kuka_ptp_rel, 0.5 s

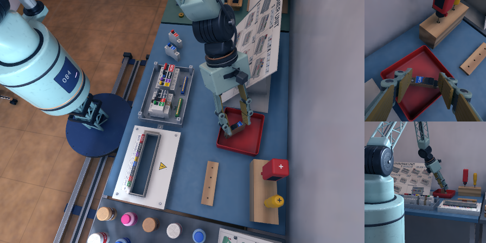R joints 0 48 107 -78 23 -57, 894 -134 92, 32 -38 -87, -77 -64 0, 64. Torso joints 163. Camera 838 -455 794, -17 38 -91, 97 20 -10

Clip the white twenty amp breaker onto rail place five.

PTP_REL {A1 -0.94, A2 -3.87, A3 1.11, A4 10.34, A5 2.09, A6 -6.77}
